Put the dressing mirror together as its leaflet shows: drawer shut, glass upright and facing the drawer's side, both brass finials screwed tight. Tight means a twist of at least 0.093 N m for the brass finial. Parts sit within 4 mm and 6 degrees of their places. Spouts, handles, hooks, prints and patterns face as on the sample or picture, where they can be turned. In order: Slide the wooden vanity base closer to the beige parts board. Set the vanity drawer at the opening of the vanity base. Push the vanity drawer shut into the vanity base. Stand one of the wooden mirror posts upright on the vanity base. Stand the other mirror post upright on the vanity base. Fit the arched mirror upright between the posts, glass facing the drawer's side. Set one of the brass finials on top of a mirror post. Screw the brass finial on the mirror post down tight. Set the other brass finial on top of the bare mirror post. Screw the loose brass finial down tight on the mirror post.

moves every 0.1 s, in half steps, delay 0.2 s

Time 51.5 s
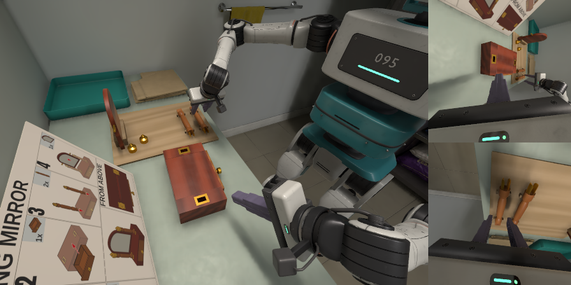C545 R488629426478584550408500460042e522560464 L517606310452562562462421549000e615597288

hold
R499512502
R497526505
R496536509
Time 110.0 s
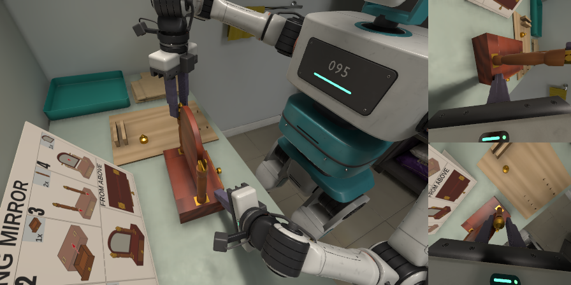C545 R478588366500600500540500592036e489533440 L508626323466560572475420554000e599616276

R501502504498572499500e504490506
R503502505499602497500
R503502503499614497500
R504502501500616500504
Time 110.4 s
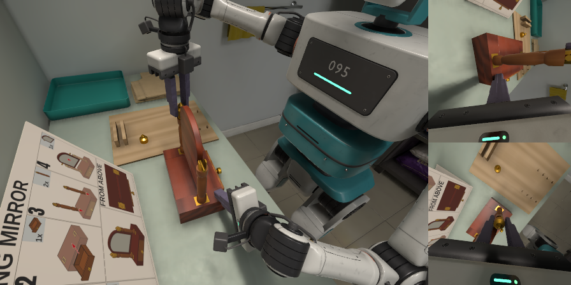C545 R478588367500600500572501570031e490532440 L508626323466560572475420554000e599616276

R504500499500618500500e505484504
R504500499498612499500
R503500499498584499500
R501500498500550500510
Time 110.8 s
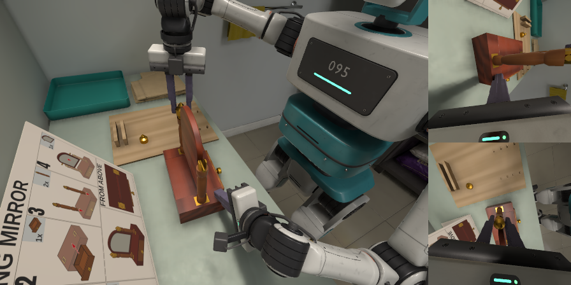C545 R480588367500600500598500478031e491529441 L508626323466560572475420554000e599617276

R498500499500508500505
R496502501500468500500
R492504499500428500500
R490502499500398500500e498506499
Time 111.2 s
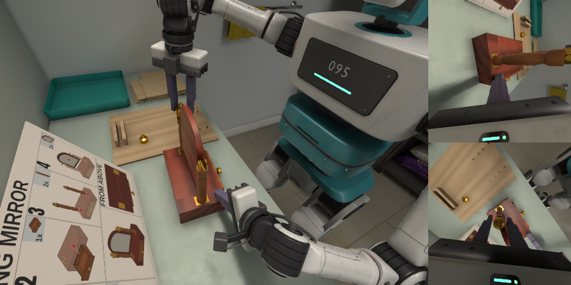C545 R480588367499600500595500468036e491530441 L508626323466560572475420554000e599617276

R492502499501386498500e498506499
R492502497501384498500e497508497
R491502495500384500500
R493500496500388500500
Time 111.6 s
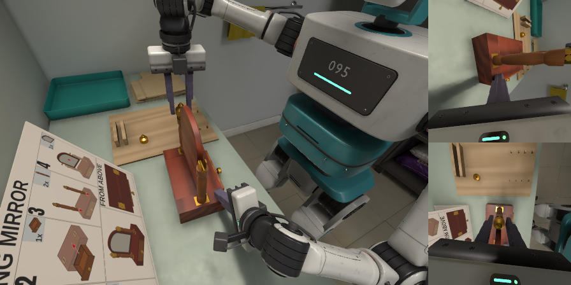C545 R478588367500600500587500549036e490531441 L508626323466560572475420554000e599616276

R495502496500414500500
R495502496500446500500
R496502499500474500500
hold
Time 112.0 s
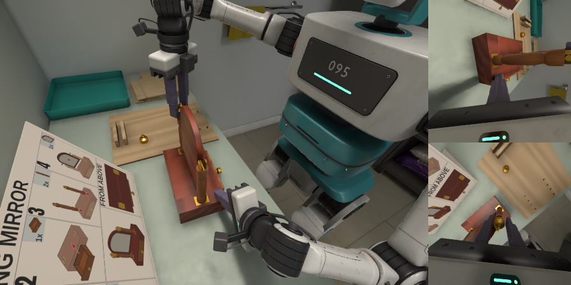C545 R478588366500600499539501592036e489533440 L508626323466560572475420554000e599616276

hold
hold
R497502501500518500488
R499502502500542500500
R501502503500574500500e504486501
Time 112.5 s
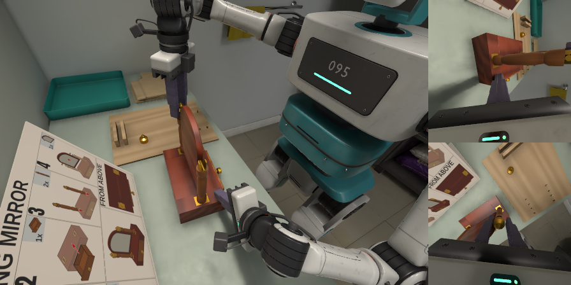C545 R478588366500600499538501592036e489534440 L508626323466560572475420554000e599616276

R503502503501602498500
R503502503501614498500
R503502503500616500500
R504502501498616499500
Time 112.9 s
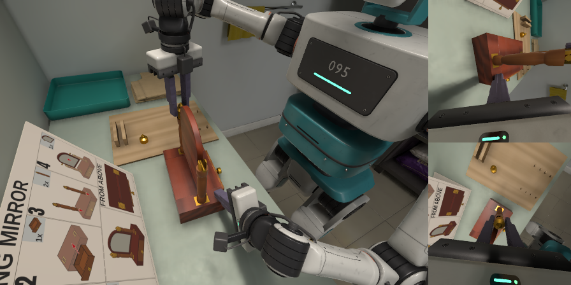C545 R478588367500600500585500552031e490531441 L508626323466560572475420554000e599616276

R504500499498612499500e505486504
R503500497500586500500
R501500498500552500510
R498500499498520499505
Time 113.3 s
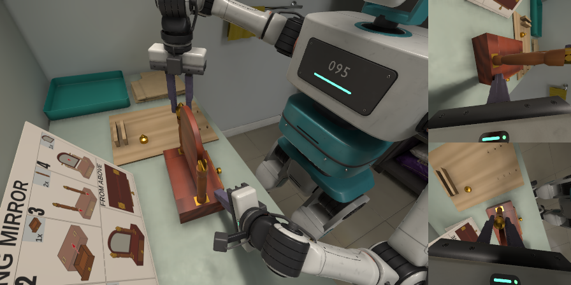C545 R480588367500600500598500478031e491530441 L508626323466560572475420554000e599617276

R498500499498498499500
R496500499500488500500
R496502499500484500500
R496502501500484500500
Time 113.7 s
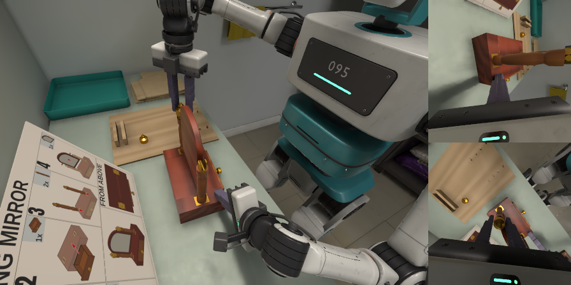C545 R480588367499600499591500459040e491529441 L508626323466560572475420554000e599617276

R497502501501478498500
R496502501501442498500
R492502499500404500500e498506499
R490502499500388500500e498506499
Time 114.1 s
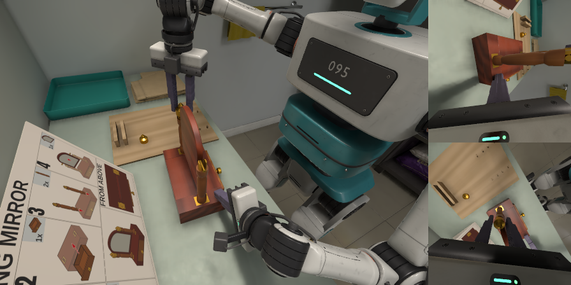C545 R480588367500600500597500477036e490530441 L508626323466560572475420554000e599617276

R491502497500384500500e497508497
R493502496500384500500e496510494
R493502496502388501500e496506492
R493502496502414501500
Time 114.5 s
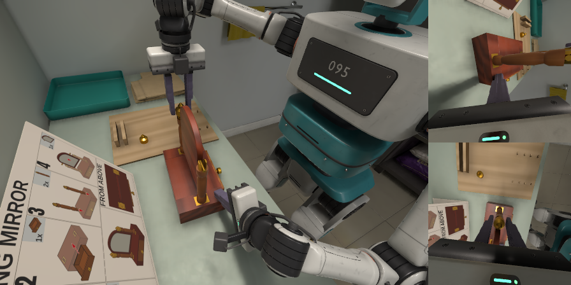C545 R478588367500600499581500558036e490532441 L508626323466560572475420554000e599616276

R495502496500450500489
R498502499500492500500
R499502502500532500500
R501502504500572500500
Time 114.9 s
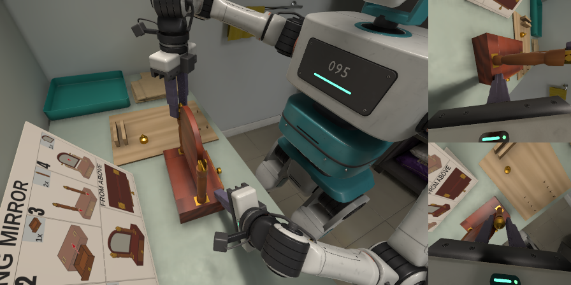C545 R478588366500600500540500591036e489533440 L508626323466560572475420554000e599617276

R503502505498602499500
R503502503499614497500e506486508
R504502501499616497500
R504502499500616500500
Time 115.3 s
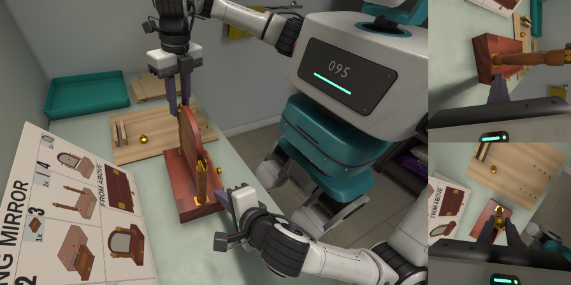C545 R478588367500600499585501552031e490531441 L508626323466560572475420554000e599616276

R504500499498612499500
R503500499498586499500
R501500498498552499510
R499500497500508500505
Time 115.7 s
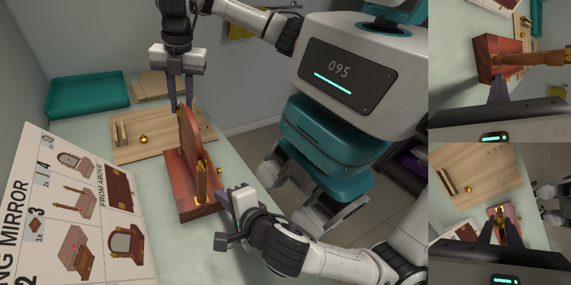C545 R480589367500600500596500470031e491530441 L508626323466560572475420554000e599616276

R496500499500474500500
R494500500498460499500
R494502500498460499500
R496504501500462500500e501498503
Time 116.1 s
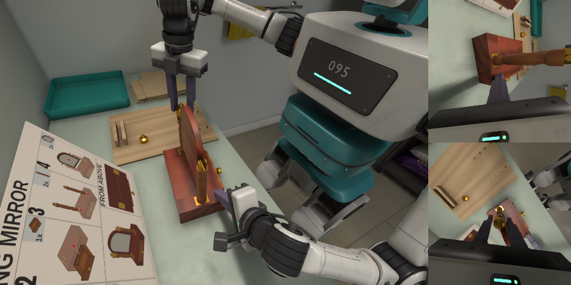C545 R480588367499600500594500466041e490530441 L508626323466560572475420554000e599616276

R496502501502462501500
R496502501500460500500
R496502499501456498500
R494502498501430498500
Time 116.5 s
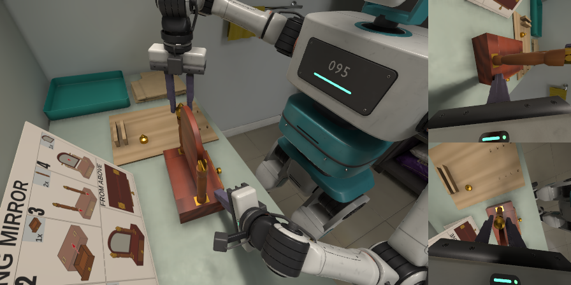C545 R479588367499600500600501500036e491530441 L508626323466560572475420554000e599616276

R492502497500400500500
R491502497500386500500e497506495
R491502495502388501500e497502495
R494502494500414500500
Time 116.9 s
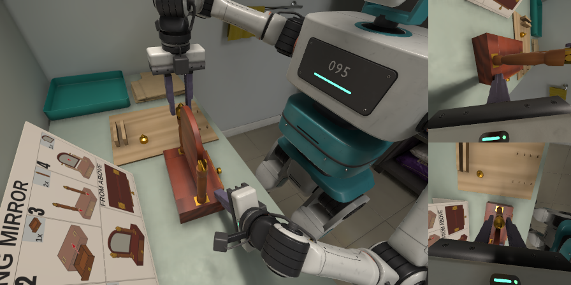C545 R478588367500600499581500558036e490532441 L508626323466560572475420554000e599617276

R497502497500450500489
R497502501500492500500
R499500502500532500500
R501502503500572500500
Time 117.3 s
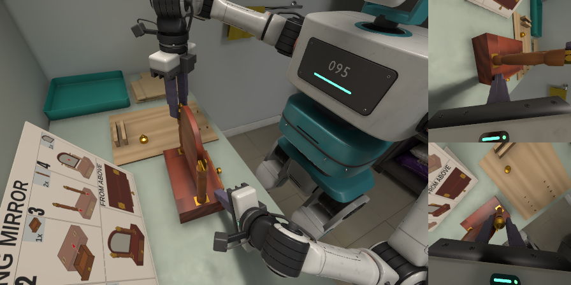C545 R478588366500600499540500591036e489533440 L508626323466560572475420554000e599616276

R503502503500602500500
R503502503499614497500e504490506
R503502503499612497500
R494502498502456501500 L498502499500500500500
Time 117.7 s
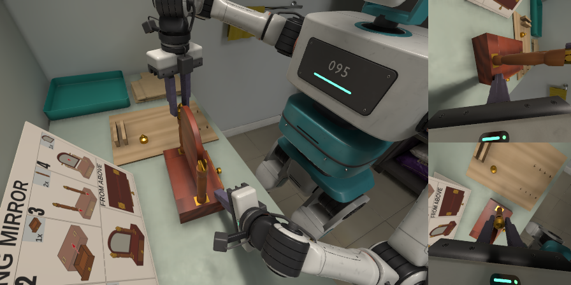C545 R479588367500600500585501553032e490532441 L508626323466560572475420554000e599616276

hold
hold
hold
hold
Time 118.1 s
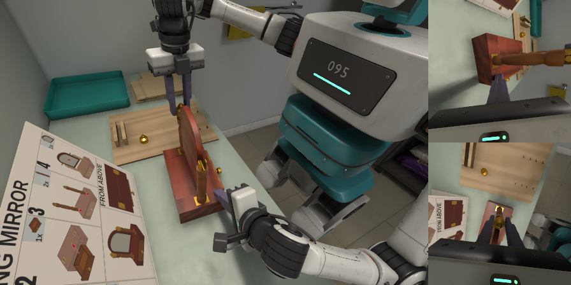C545 R478588367500600500583500556031e490532440 L508626323466559573475420554000e599617276

R499502502499516502500 L498512499496498499500
R499500504499530502500 L498520499495498496500
R499500502499536502500 L500522500
R499500502500534500500
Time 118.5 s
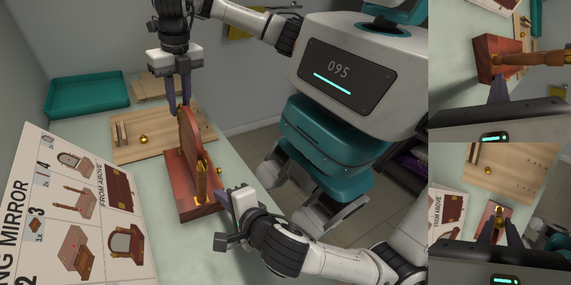C545 R478588367500600500585500553031e490532441 L508626323465560572475420555000e599616276

R496502499500486500500 L498502499500500500500
hold
hold
hold
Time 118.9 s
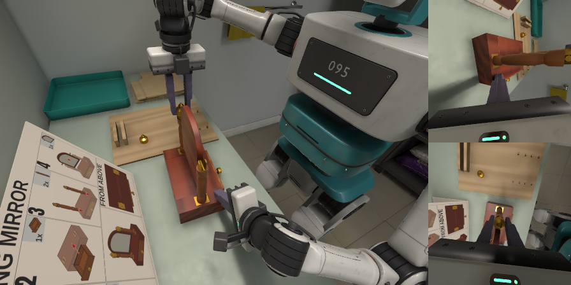C545 R478588367500600499587500549031e490533441 L508626323466560572475420554000e599616276

hold
R500502500502530501500 L498512499496498499500
R502500501502562501500 L500520500497498497500
R503500503500570500500 L500522500
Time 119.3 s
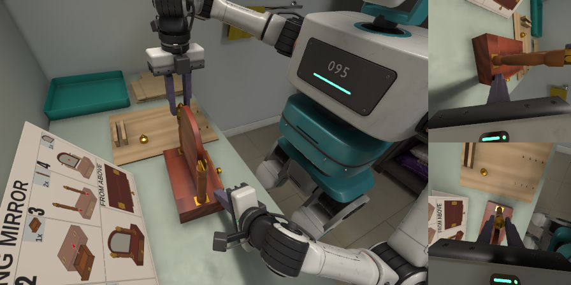C545 R478588367500600499589500546031e490533441 L508626323466560572475420555000e599616276

R501500503500566500500e504488506 L500522500497500497500
R500500500500552500500
R500500500500532500510
R498500499500516500504
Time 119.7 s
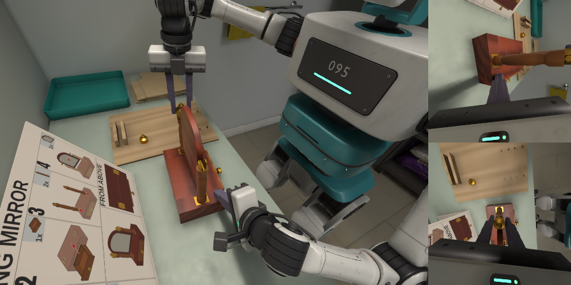C545 R479588367500600500600500501032e490531441 L508626323465560572475420555000e599616275

hold
hold
hold
R498502499
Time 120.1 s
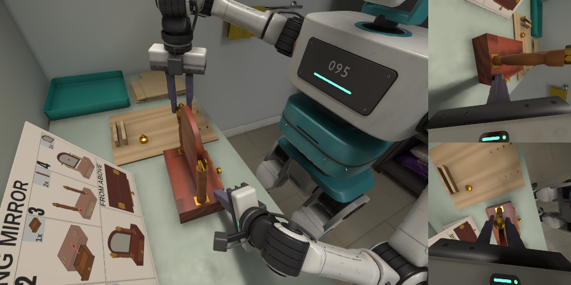C545 R479588367500600500600500493041e490531441 L508626323465560572475420554000e599616275

hold
hold
hold
R497486501500500500503
R497468503500498500510
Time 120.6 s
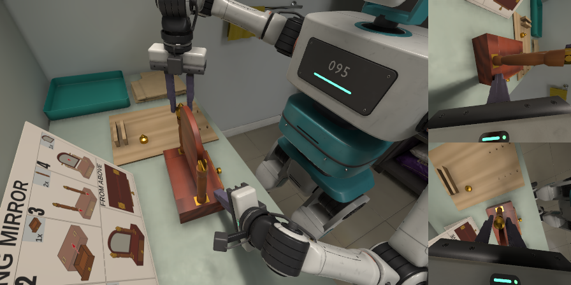C545 R479588367500600500600500491036e490531441 L508626323465560572475420554000e599616275

R490446505500494500500
R479430506500486500500
R460432506501470498500
R441448508503456499500e503474484
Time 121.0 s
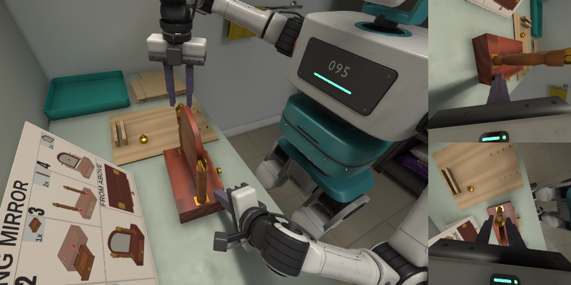C545 R478579368499600500600501495046e491527441 L508626323465560572475420554000e599616275

R426484507502444501500e501482485
R417522508500438500500e496502488
R420558513500436500500e489530494
R429580517500434500500e489540501
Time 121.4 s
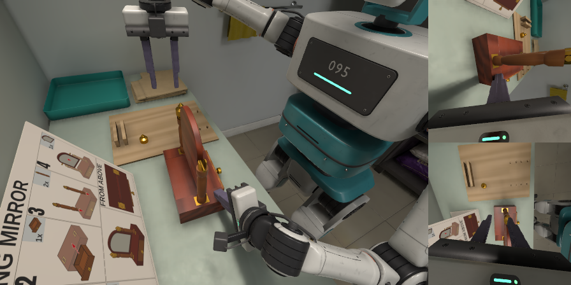C545 R465571370500600500595500530046e491524437 L508626323465560572475420554000e600616275

R438594522499436502500
R448598525501440503500
R455600529501446503500
R460602533500456500500
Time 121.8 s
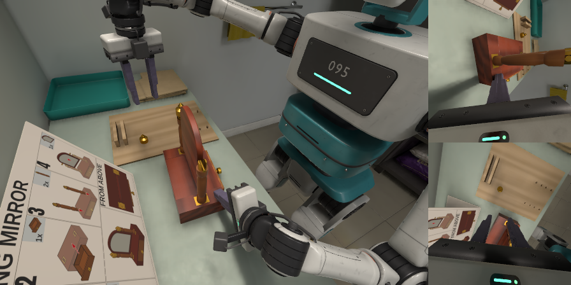C545 R450589374500600500570500572046e489534438 L508626323465560572475420554000e599616275

R465602537500468500500
R468600538499480502500
R473596535499490502500
R479590533500496500500
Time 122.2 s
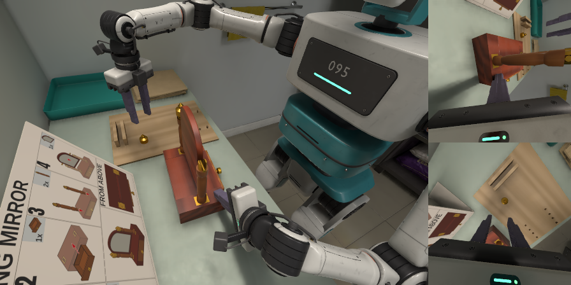C545 R442611382500600500545500589046e488544441 L508626323465560572475420554000e599616275

R484570522
R492548510
R497524503
hold
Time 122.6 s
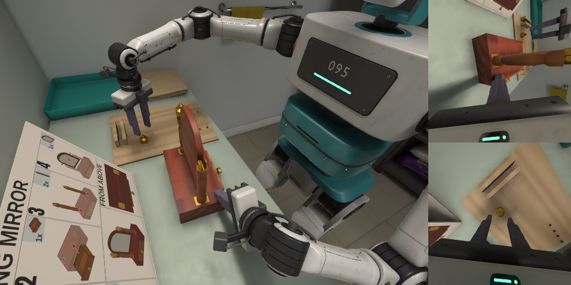C545 R438629388500600500542500591046e489550442 L508626323465560572475420554000e599616275

hold
hold
hold
R497514497
R497528497
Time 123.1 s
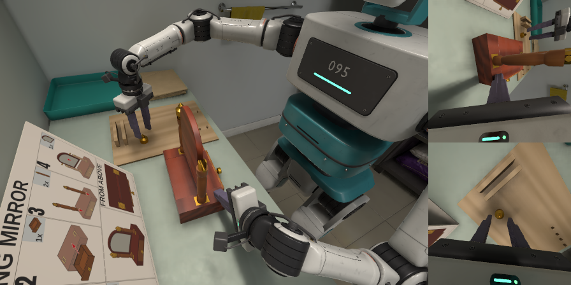C545 R438630389500600500543500591046e489550442 L508626323465560572475420554000e599616275

R498540499
R497544501
R498538499
R498528499
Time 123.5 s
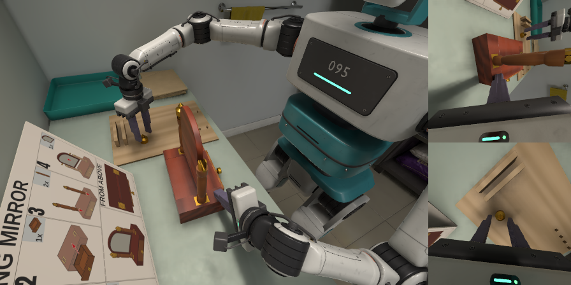C545 R438637388500600500542500591046e488553441 L508626323465560572475420554000e599616275

R498516499
hold
hold
R500502500500500500460
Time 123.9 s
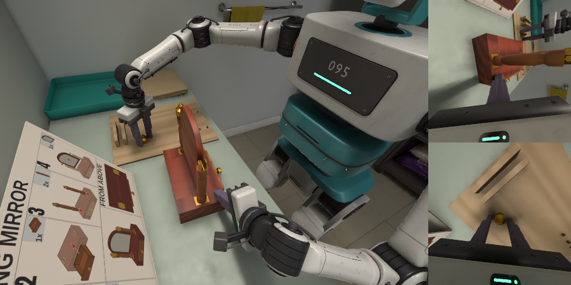C545 R438642388500600500543500591046e488555440 L508626323465560572475420554000e599616275

R498502499500500500460
R498502499500500500460
hold
R498502499501500498469
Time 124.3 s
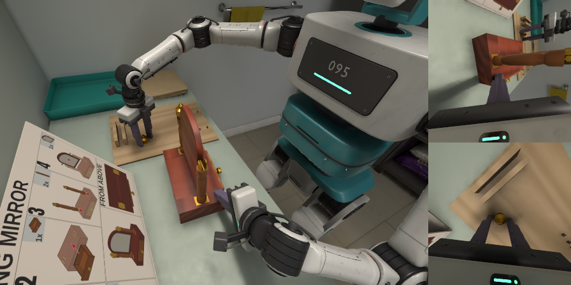C545 R438642388499600500542500591031e488555440 L508626323465560572475420554000e599616275

hold
R498502499500500500500
hold
hold
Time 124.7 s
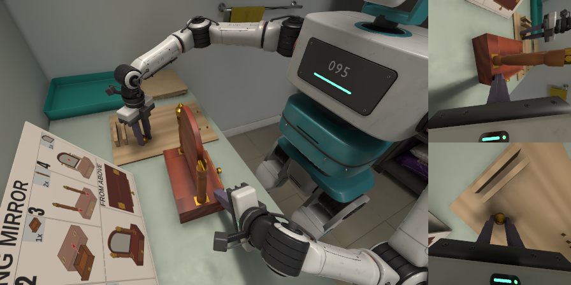C545 R438641388500600500542500591031e488555440 L508626323465560572475420554000e599616275

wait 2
R500486500
R503464497
R508436488
R518416478
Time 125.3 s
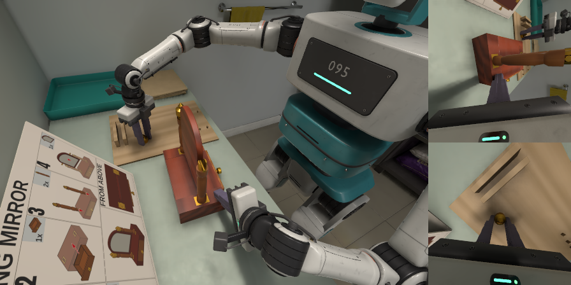C545 R438639388500600500543500590031e489553441 L508626323465560572475420554000e599616275

R526404473
R530400468501498498500
R532398466
R537400466
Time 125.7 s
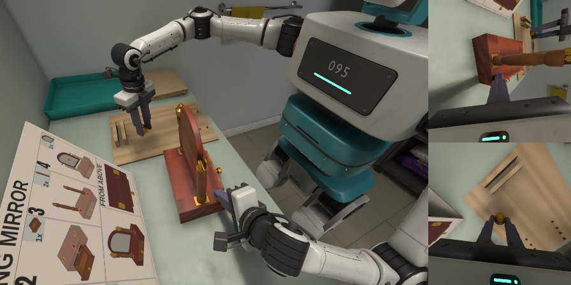C545 R443620383499600500542500591031e489546442 L508626323465560572475420554000e599616275

R539402465e500456487
R542404461e500452481
R545406460
R547410459
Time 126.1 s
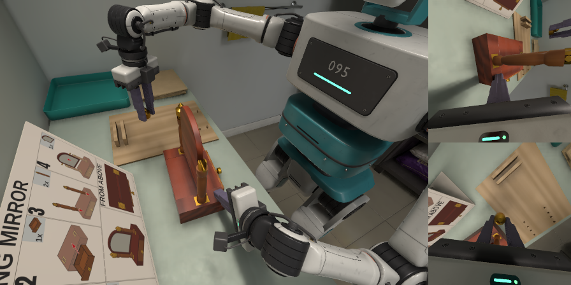C545 R452597375499600500542500591031e489536440 L508626323465560572475420554000e599616275

R552414456
R556416453500498500500
R557422449e509440461
R561430444e516428459
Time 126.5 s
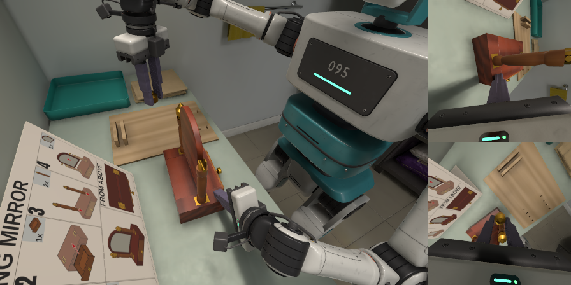C545 R463576366499600500542500591031e489527433 L508626323465560572475420554000e599616275

R565440437e518434451
R566454429e515450442
R564474422499498497500e511468434
R563494418
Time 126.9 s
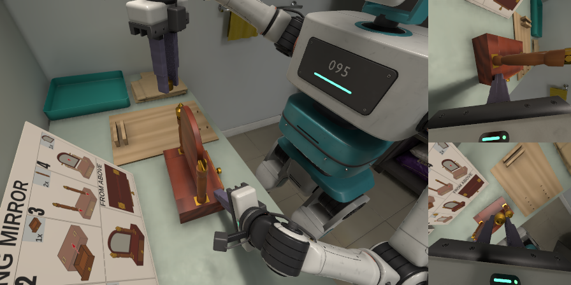C545 R478561353499600501541500591031e492513422 L508626323465560572475420554000e599616275

R556518415
R548540413
R538560418
R527572425
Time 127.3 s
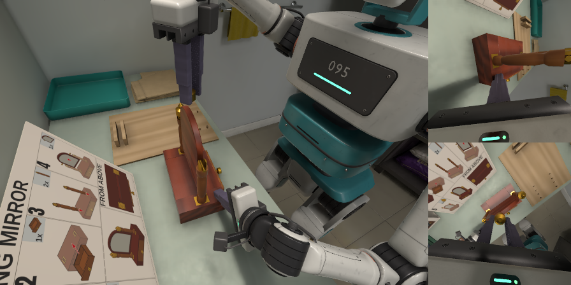C545 R492561334500600501540500592031e494511405 L508626323465560572475420554000e599616275

R516574440
R509570459498498499500e499522466
R502554482
R496536501
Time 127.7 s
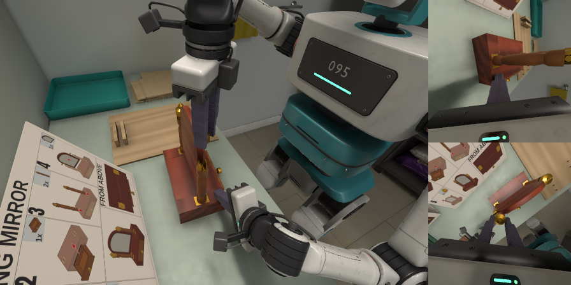C545 R498577319500600501540499592031e494517393 L508626323465560572475420554000e599616275

R494520504
hold
hold
hold
